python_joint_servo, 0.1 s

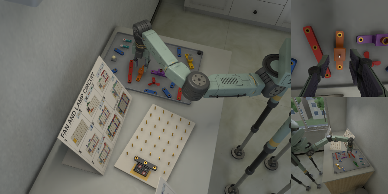R joints -35 99 86 77 82 96 53, 824 -39 74, 0 0 -100, -100 8 0, 42. Torso joints 577. Base. Camera 554 939 1227, 14 -56 -82, -96 -28 3
arm.servo_j([-0.614, 1.736, 1.503, 1.339, 1.426, 1.673, 0.917])
arm.gripper.move(0.042)
torso.move(0.577)
base.move(0.000, 0.000, 0.000)

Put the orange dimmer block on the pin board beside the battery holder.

arm.servo_j([-0.619, 1.727, 1.509, 1.349, 1.432, 1.663, 0.912])
